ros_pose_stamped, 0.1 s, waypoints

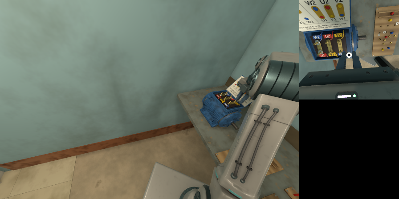R 626 -126 256, -1 0 -100, -80 -59 1, 17. Base. Camera -2 181 749, 64 26 -73, 38 -92 0
pose: {position: {x: 0.6259, y: -0.1257, z: 0.2565}, orientation: {x: 0.893, y: -0.450, z: -0.004, w: 0.003}}
gripper: {position: 0.0168}
base: {forward: 0.0000, left: 0.0000, turn_left: 0.000}

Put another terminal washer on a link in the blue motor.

pose: {position: {x: 0.6877, y: -0.1103, z: 0.2480}, orientation: {x: 0.891, y: -0.455, z: -0.001, w: -0.002}}
gripper: {position: 0.0000}
base: {forward: 0.0011, left: 0.0000, turn_left: -0.001}
